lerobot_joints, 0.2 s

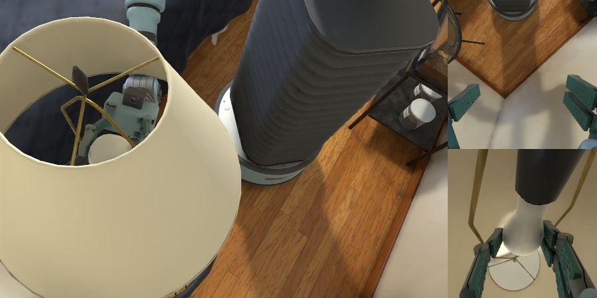R joints -19 62 81 -108 -61 163, 406 -582 1066, 76 -23 61, 38 92 -13, 58. L joints 105 -14 3 4 -107 15, 537 85 1084, 0 0 -100, 0 100 0, 120. Torso joints 302. Camera 603 -534 1534, -35 21 -91, 20 97 15
{"right_j1.pos": -19.1, "right_j2.pos": 62.1, "right_j3.pos": 80.6, "right_j4.pos": -107.7, "right_j5.pos": -60.9, "right_j6.pos": 162.7, "right_grip.pos": 48, "left_j1.pos": 105.1, "left_j2.pos": -13.8, "left_j3.pos": 2.6, "left_j4.pos": 3.7, "left_j5.pos": -107.4, "left_j6.pos": 14.5, "left_grip.pos": 100, "t1.pos": 301.9}

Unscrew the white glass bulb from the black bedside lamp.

{"right_j1.pos": -18.9, "right_j2.pos": 62.0, "right_j3.pos": 80.1, "right_j4.pos": -108.2, "right_j5.pos": -61.0, "right_j6.pos": 162.4, "right_grip.pos": 61, "left_j1.pos": 105.2, "left_j2.pos": -13.8, "left_j3.pos": 2.5, "left_j4.pos": 3.7, "left_j5.pos": -107.4, "left_j6.pos": 14.6, "left_grip.pos": 100, "t1.pos": 301.9}
